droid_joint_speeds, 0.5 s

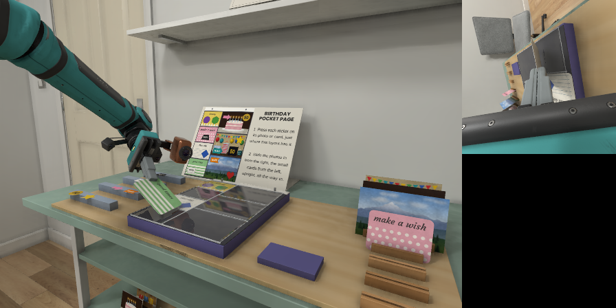R joints -2 9 109 -36 108 34, 571 -107 103, -61 -59 -53, 16 57 -81, 0. Camera -8 -464 288, 95 26 -19, 26 -97 0

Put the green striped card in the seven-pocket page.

[-0.01, 0.04, 0.04, 0.11, -0.09, 0.03, 1.00]
